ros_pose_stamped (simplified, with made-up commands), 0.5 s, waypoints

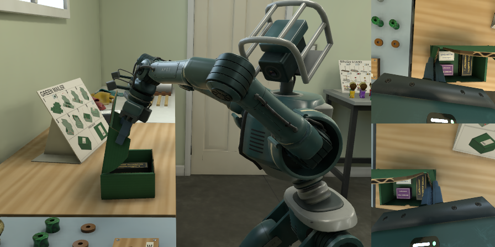R 530 -167 181, 41 6 -91, 23 -97 4, 2. L 526 63 181, 41 -5 -91, -20 -98 -4, 2. Base. Camera 462 1113 481, -11 -97 -23, -99 11 2
right_pose: {position: {x: 0.5296, y: -0.1671, z: 0.1814}, orientation: {x: -0.970, y: -0.117, z: -0.211, w: 0.006}}
right_gripper: {position: 0.0022}
left_pose: {position: {x: 0.5256, y: 0.0633, z: 0.1814}, orientation: {x: 0.972, y: -0.103, z: 0.211, w: 0.003}}
left_gripper: {position: 0.0022}
base: {forward: 0.0000, left: 0.0000, turn_left: 0.000}

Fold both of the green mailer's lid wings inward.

right_pose: {position: {x: 0.5170, y: -0.1536, z: 0.1734}, orientation: {x: -0.964, y: 0.036, z: -0.264, w: 0.000}}
right_gripper: {position: 0.0001}
left_pose: {position: {x: 0.5142, y: 0.0505, z: 0.1734}, orientation: {x: 0.964, y: 0.049, z: 0.263, w: 0.000}}
left_gripper: {position: 0.0003}
base: {forward: 0.0004, left: 0.0004, turn_left: 0.000}
